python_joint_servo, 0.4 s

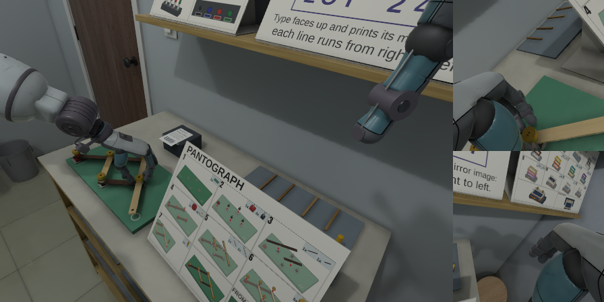R joints 148 38 -81 117 -92 115 -78, 590 -99 522, 0 -1 -100, 87 -50 0, 119, tips 21 -14 152, 30 130 154, 6 130 155. L joints 73 110 -75 131 61 -26 32, 457 505 68, -1 -1 -100, -99 15 1, 28, tips 21 -34 153, 34 -82 155, 9 -82 154. Torso joints 435. Base. Camera 334 -136 609, 48 66 -58, 83 -56 6
right.servo_j([2.592, 0.666, -1.412, 2.037, -1.601, 2.011, -1.362])
right.gripper.move(0.119)
right.move_thumb(0.021, -0.014, 0.152)
right.move_index(0.030, 0.130, 0.154)
right.move_middle(0.006, 0.130, 0.155)
left.servo_j([1.272, 1.917, -1.304, 2.281, 1.072, -0.458, 0.566])
left.gripper.move(0.028)
left.move_thumb(0.021, -0.034, 0.153)
left.move_index(0.034, -0.082, 0.155)
left.move_middle(0.009, -0.082, 0.154)
torso.move(0.435)
base.move(0.000, 0.000, 0.000)

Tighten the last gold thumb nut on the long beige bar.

right.servo_j([2.591, 0.665, -1.413, 2.036, -1.601, 2.011, -1.362])
left.servo_j([1.445, 1.861, -1.434, 2.391, 0.658, -0.852, 1.306])
left.move_index(0.034, -0.083, 0.155)
